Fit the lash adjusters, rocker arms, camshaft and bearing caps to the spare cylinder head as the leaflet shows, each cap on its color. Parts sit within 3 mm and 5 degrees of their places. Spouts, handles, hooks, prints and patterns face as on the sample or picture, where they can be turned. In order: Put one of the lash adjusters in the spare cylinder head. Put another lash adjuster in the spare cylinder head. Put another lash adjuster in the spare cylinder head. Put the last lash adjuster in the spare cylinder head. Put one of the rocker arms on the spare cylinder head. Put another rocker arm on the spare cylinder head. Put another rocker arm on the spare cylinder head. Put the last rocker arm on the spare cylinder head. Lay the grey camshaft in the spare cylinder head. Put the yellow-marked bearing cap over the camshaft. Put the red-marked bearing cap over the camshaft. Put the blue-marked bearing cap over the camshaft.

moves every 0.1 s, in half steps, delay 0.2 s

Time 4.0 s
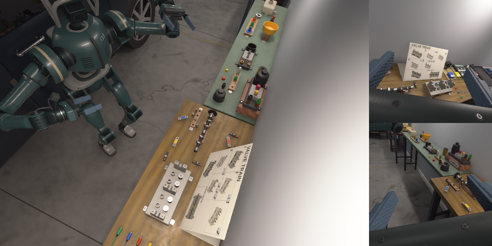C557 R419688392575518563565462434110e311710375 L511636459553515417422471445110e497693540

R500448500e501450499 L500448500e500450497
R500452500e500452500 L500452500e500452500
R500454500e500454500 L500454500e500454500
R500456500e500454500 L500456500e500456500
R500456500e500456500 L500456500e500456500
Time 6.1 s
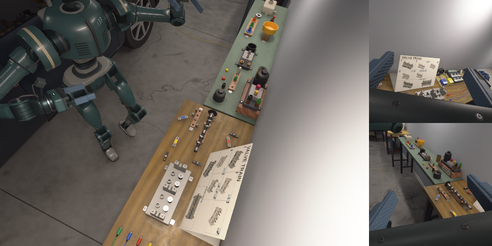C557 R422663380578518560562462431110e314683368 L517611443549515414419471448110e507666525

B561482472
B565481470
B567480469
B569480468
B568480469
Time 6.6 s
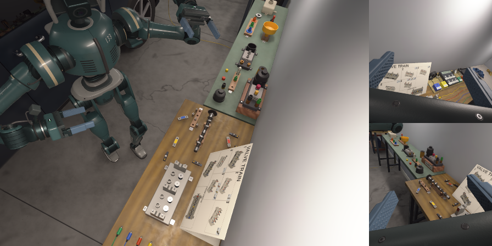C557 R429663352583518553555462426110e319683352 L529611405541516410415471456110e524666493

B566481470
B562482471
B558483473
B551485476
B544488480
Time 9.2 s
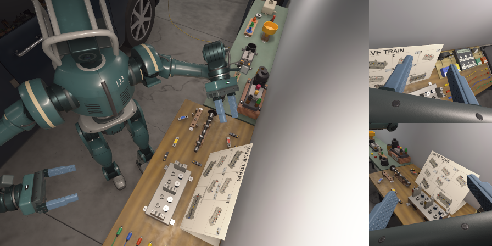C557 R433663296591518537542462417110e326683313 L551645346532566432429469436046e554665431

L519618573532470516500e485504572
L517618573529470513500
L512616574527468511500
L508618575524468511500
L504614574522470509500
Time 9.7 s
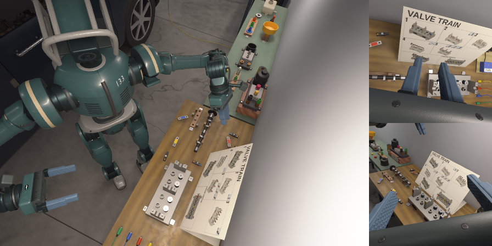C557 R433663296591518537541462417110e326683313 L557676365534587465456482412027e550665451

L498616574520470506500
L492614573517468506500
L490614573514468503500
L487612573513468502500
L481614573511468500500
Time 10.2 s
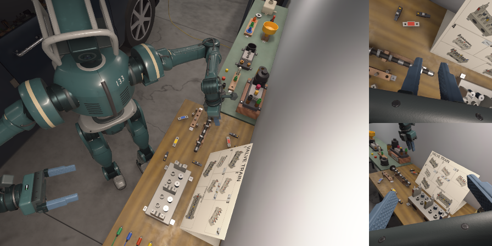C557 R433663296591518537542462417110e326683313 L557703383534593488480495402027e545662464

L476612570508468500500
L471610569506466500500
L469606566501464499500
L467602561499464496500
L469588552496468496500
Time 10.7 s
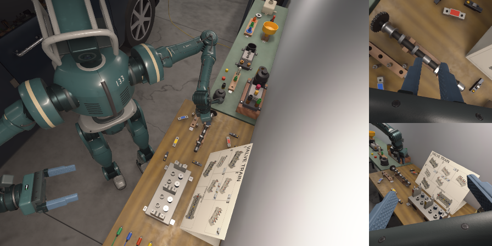C557 R433663296591518537542462417110e326683313 L551733402534594507510504401027e541658469

L472572540494474497500
L481554526496482498500
L487538515499490499500
L494520506
L499506501500498500500
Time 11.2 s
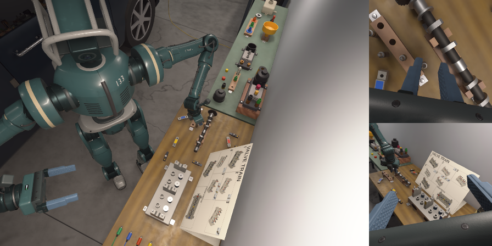C557 R433663296591518537542462417110e326683313 L544754414533593513535500406027e542662468

hold
hold
L500500500
L500502500
L499512501
L496522501
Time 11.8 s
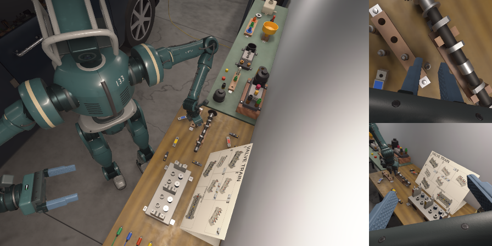C557 R433663296591518537542462417110e326683313 L543757415533593513537500407027e543663467

L496528501
L497528500
L499522501
L500514500
L500508500
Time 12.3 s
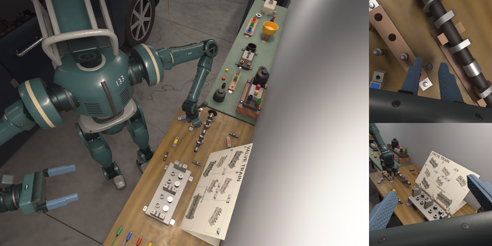C557 R433663296591518537542462417110e326683313 L543762415533593513537500407027e543667466

hold
hold
L500500500499500501473
hold
hold
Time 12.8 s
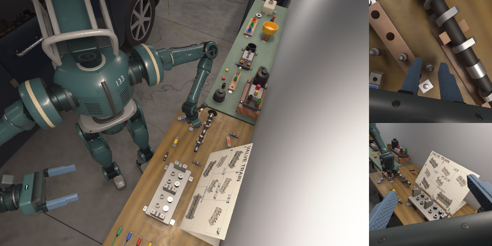C557 R433663296591518537541462417110e326683313 L542764415533593513537500407027e543668465

hold
hold
hold
hold
hold
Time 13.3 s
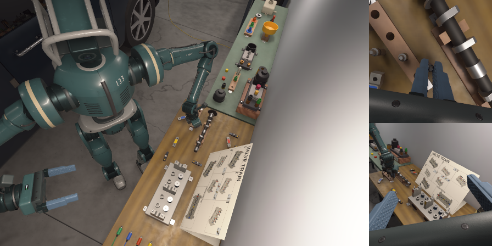C557 R433663296591518537541462417110e326683313 L542764415533594513537500407009e543668466

L500478500
L500454494501504501500
L498430472501516504500
L494416445500528506500
L489414416500538506500
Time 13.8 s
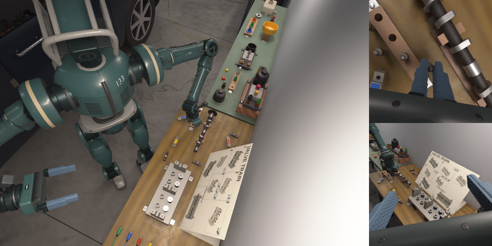C557 R433663296591518537542462417110e326683313 L542759415533594513536500407010e543665467

L481422396501546507500
L475432383501548507500
L469442378500544506500
L464450375498542504500e530574397
L457456373497542503500
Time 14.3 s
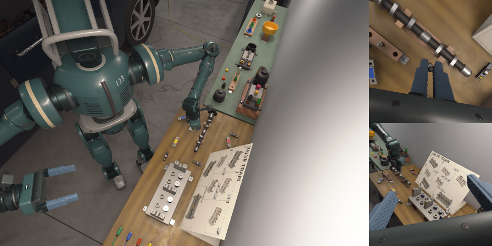C557 R433663296591518537541462417110e326683313 L538737390530596501498502400010e547674456

L451464373496542501500
L447472374497542500500
L441482374497544500500
L435492377496544498500
L429510382494546497500
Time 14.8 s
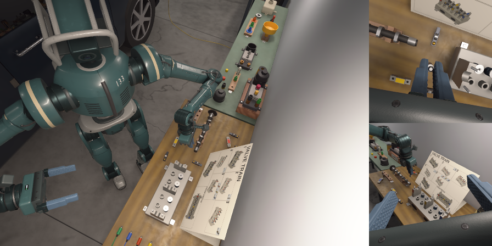C557 R433663296591518537541462417110e326683313 L526727357526596489461500408010e550688423

L428526392496550496500
L436544409496548496500
L448558431494540494500
L464566457494528497500
L479562478496518498500
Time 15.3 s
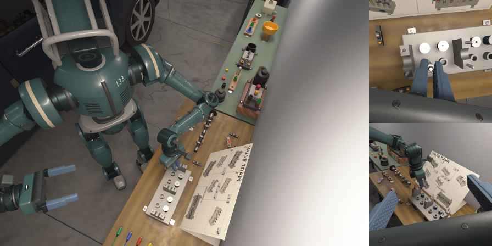C557 R433663296591518537541462417110e326683313 L509733330522595476427500432010e542694400

L492550491
L496536498
L499520501500500500500
hold
hold
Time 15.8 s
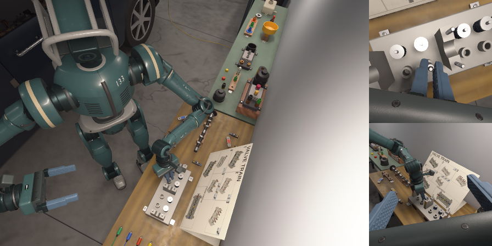C557 R433663296591518537542462417110e326683313 L504746325521594472420500440010e540699400

hold
L500500500
L500502503497500500500
L500506503
L501510501
L500510500
L500510500
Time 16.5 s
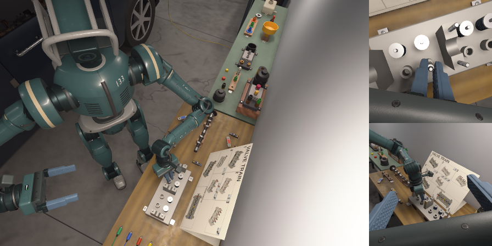C557 R433663296591518537542462417110e326683313 L504746326521593471420499440010e540699401

L500510500
L500512500
L500512500499500499500
L500512500
L500510500
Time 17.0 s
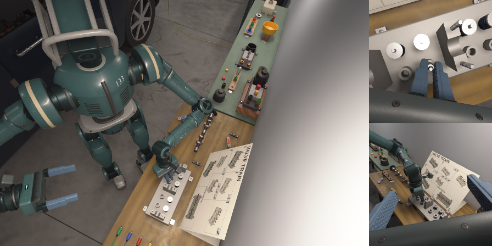C557 R433663296591518537541462417110e326683313 L504749326521593471420499440010e539700401

L500510500
hold
L500504500
hold
hold
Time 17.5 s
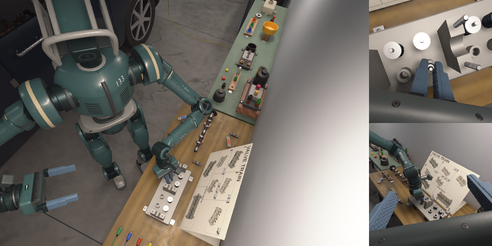C557 R433663296591518537542462417110e326683313 L504752326521593470420499440010e539701402

L500500500500500500511
hold
hold
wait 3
L501478499
L504454502501498501506
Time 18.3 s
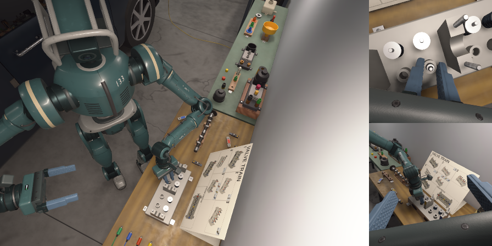C557 R433663296591518537542462417110e326683313 L504752326521593470420499441021e539701402

L517426512503488503500
L535414531504476504500
L558420555506460506500
L576442580507448507500
L584466597507444507500
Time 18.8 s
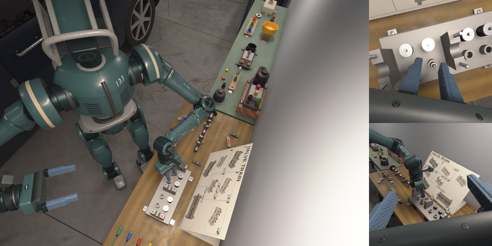C557 R433663296591518537541462417110e326683313 L509736330522594474427499431027e544694404

L582486610507446504500
L575502617506448503500
L568512621506450500500
L559520626504452499500
L550526629506452497500
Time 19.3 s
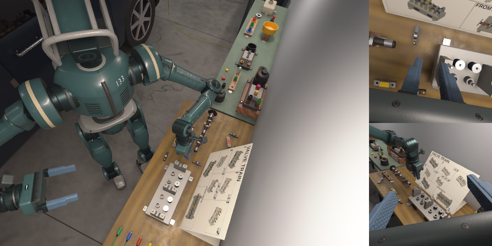C557 R433663296591518537542462417110e326683313 L528730353526596490463500407027e549689424

L542532631504454496500
L533538631503454494500
L522542634504454493500
L514544631503452492500
L505548625502450490500
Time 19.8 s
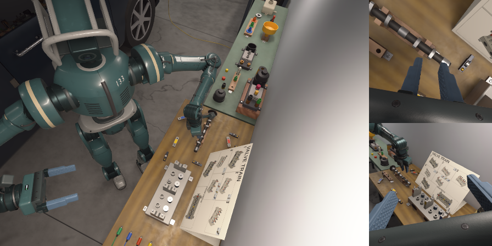C557 R433663296591518538542462417110e326683313 L541739390530595506510503401027e546671460

L498550617503450489500
L492546599503454489500
L489542579502460487500
L492536555502472490500
L493530534500484494500
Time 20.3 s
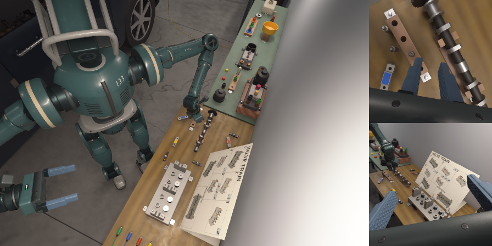C557 R433663296591518537541462417110e326683313 L542750418532593520547503412027e542660468

L495516515500492497500
L497506503
hold
hold
L501512499
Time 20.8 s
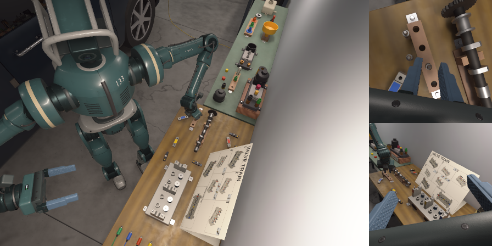C557 R433663296591518537541462417110e326683313 L540756426534591525560500420027e542661468

L501524499500502503500
L500532500
L499530501
L499524501
L500516500
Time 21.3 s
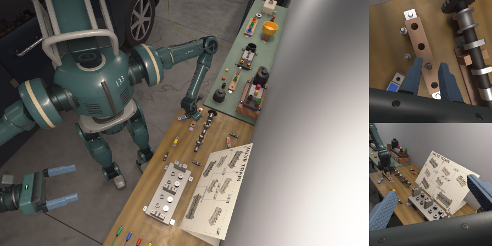C557 R433663296591518537542462417110e326683313 L540760426533591525559501419027e542663468

hold
L500504500
hold
L500500500500500500473
hold
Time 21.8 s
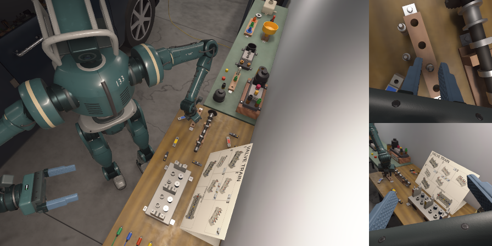C557 R433663296591518537541462417110e326683313 L540764426533591525559501419027e543666467

hold
hold
hold
hold
hold
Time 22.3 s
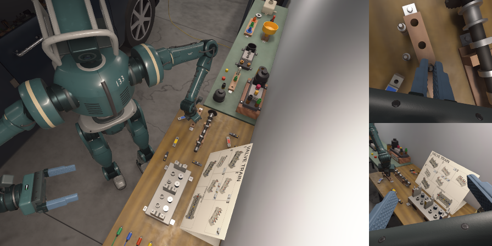C557 R433663296591518537541462417110e326683313 L540764426533591525559501419010e543666467

hold
L500478500
L499454496
L502428476500508503500
L504418452500520506500
L504424417497534508500
L501438388497544511500
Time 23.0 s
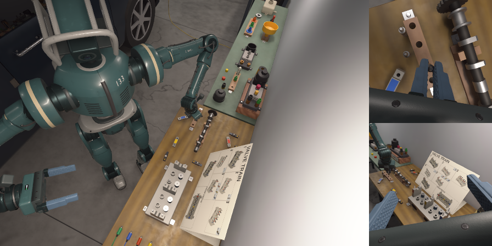C557 R433663296591518537541462417110e326683313 L540753423533592524556501417010e542661468

L498448370497546511500
L492452367497544508500
L482454365497542506500e531582410
L477458365496540504500
L472460363497538503500
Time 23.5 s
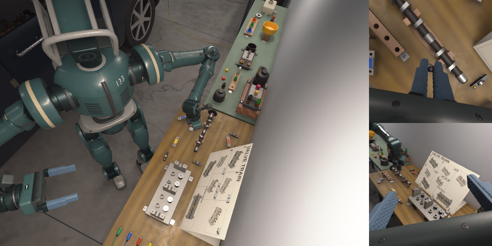C557 R433663296591518537541462417110e326683313 L539736389531595508517502402010e547676455

L467464366497536503500
L460466367496536501500e508526369
L454470370496536501500e506490370
L448472370494538500500e498476373
L444476371494538500500e488470377
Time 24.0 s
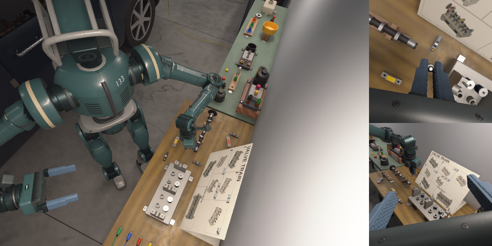C557 R433663296591518537541462417110e326683313 L531728358530595496487500401010e550687428

L438482374496538498500
L434486375494538497500
L425496378494542494500
L421504382494544494500
L419520389493548493500
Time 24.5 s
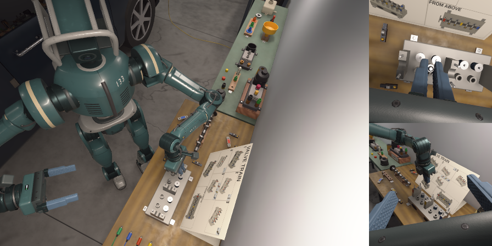C557 R433663296591518537541462417110e326683313 L513723322528594482451498413010e543681391

L421534399492548491500
L430554420492542491500
L446570443494532494500e456536468
L470578471496518496500e469542488
L488572490499508499500e482538501
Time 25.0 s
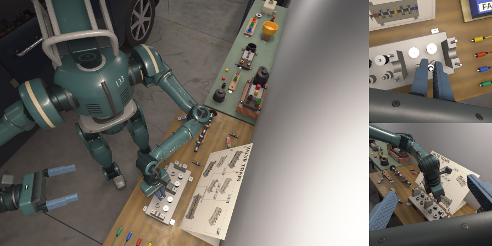C557 R433663296591518537541462417110e326683313 L494733298526591467422500438010e529685373

L497556500
L500538500
L500520500
hold
hold
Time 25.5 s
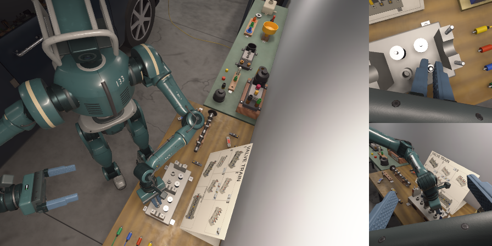C557 R433663296591518537541462417110e326683313 L493745297525590466420500441010e526690374

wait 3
L500502503499500499500
L501502504497500497500
L501506504
L501508501
L500510500
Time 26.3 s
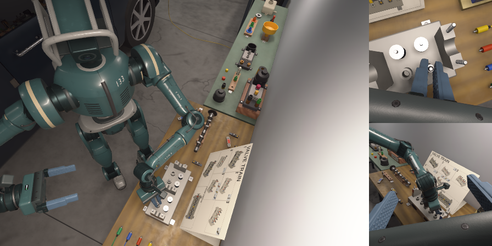C557 R433663296591518537541462417110e326683313 L492745297526590465420500440010e526691374

L499508499
L499510499
L500510500
L501510501
L500510500
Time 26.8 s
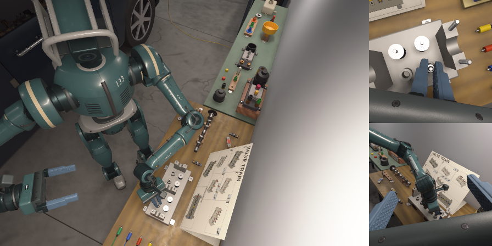C557 R433663296591518537541462417110e326683313 L492748297526590465420500441010e526692374

L500512500
L500512500
L501510501
L501508501
L503506500
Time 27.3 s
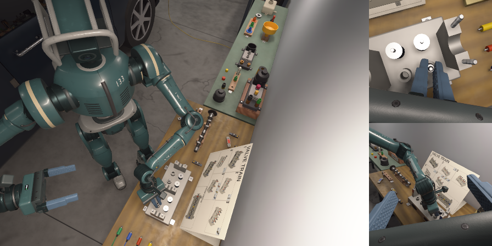C557 R433663296591518537541462417110e326683313 L492750297526590465420500441010e525694375

hold
hold
hold
L500500500499500499511
hold
hold
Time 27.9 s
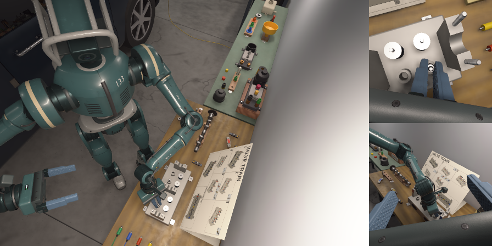C557 R433663296591518537541462417110e326683313 L492752297526590465420500441010e525694375

hold
hold
hold
L500480500
L503456503501498501506
L515432513501490504500
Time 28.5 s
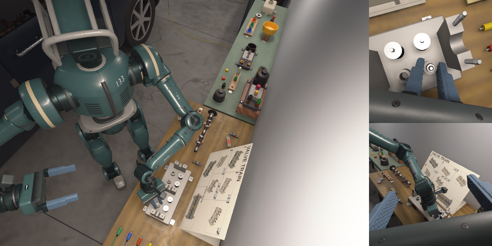C557 R433663296591518537542462417110e326683313 L492751297527589464420500441021e526694375

L529420530501480507500
L549424558504466513500
L563442581505454517500
L571462598507450516500
L571478609507450513500
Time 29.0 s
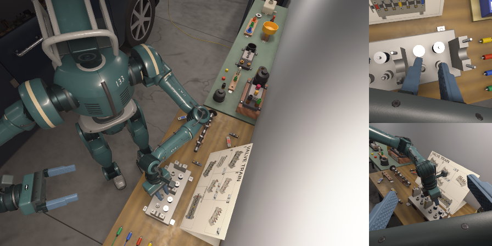C557 R433663296591518537541462417110e326683313 L500734306526592471432496427027e532688379

L568490615505452511500
L566498619505454509500
L561506622504458507500
L555512624506458506500
L551516626506458506500
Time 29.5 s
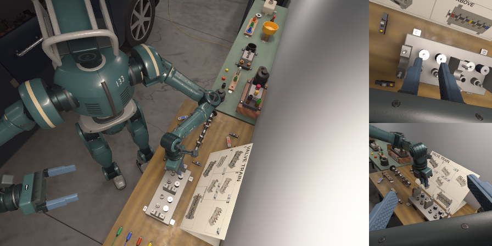C557 R433663296591518537542462417110e326683313 L518729334525596485468494405027e545688401

L546518627507460504500
L543522627506462503500
L538524627504462502500
L532526627506460500500
L526528629506460500500
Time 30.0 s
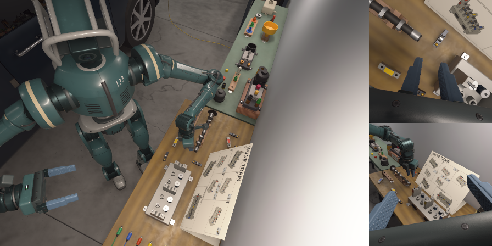C557 R433663296591518538542462417110e326683313 L530734367524597498504497400027e551684432

L524532629506460500500
L519532631506460497500
L514534628506458497500
L507536626507456496500
L503538622507452493500
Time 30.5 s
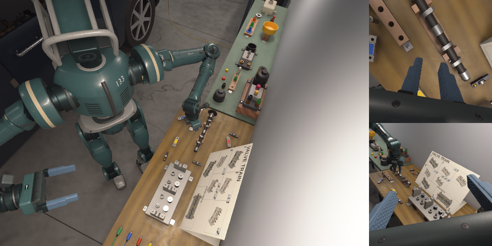C557 R433663296591518537542462417110e326683313 L536742400524597511539501408027e546669461

L500540613506452492500
L498538596506458492500
L495534576504464493500
L494530552504476496500
L495524532503486497500
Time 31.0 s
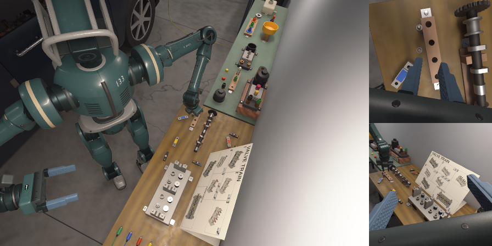C557 R433663296591518537541462417110e326683313 L536753431522594526574501433027e538653473

L497514514501494499500
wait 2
L500500500
L500502500
L501514499
L503524500
